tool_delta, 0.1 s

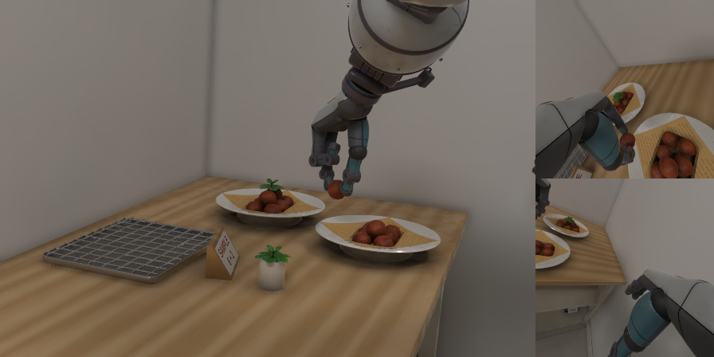R 575 243 1287, 0 100 0, -50 0 86, 119, tips 21 -14 152, 30 130 154, 6 130 155. L 134 267 1212, 2 100 -4, 57 -5 -82, 15, tips 22 -32 153, 24 -79 155, 9 -54 86. Base. Camera 384, 1 22 98, 100 -6 0

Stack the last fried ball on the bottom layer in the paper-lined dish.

R500500500 L544523506498500500486t502497500i500502500m500500500
